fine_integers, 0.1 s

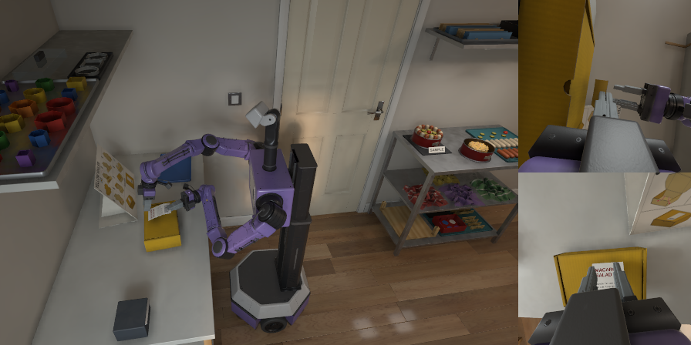R 636 47 946, 23 5 -97, 25 -97 1, 32. L 535 27 904, 86 51 0, 0 0 100, 0. Base. Camera 286 1229 2019, -12 -79 -60, -99 12 4
63646,4712,94644,-30700,-3966,-3747,3176,53503,2731,90432,9056,15916,15946,34,0,0,0

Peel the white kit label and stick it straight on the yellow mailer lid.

63603,4634,92476,-30700,-3965,-3748,3176,53347,2743,89604,9729,16543,15642,0,1,0,0
